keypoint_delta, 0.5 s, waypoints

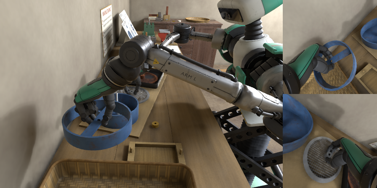R -37 456 866, 1 100 0, -96 1 28, 16, tips 15 31 123, 24 62 125, 6 61 125, -10 40 63, -21 39 57. L -104 303 421, -1 100 0, 96 1 -27, 19, tips 15 -30 124, 24 -64 125, 6 -64 124, -10 -43 56, -22 -42 51. Base. Camera 486, 1 48 88, 100 -2 0

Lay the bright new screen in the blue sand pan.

R500440499484499504513499496t500512497i499494498m500494498r500501496l500501496 L501498500485500505513500497t501482494i499509497m500509496r500501500l500500500
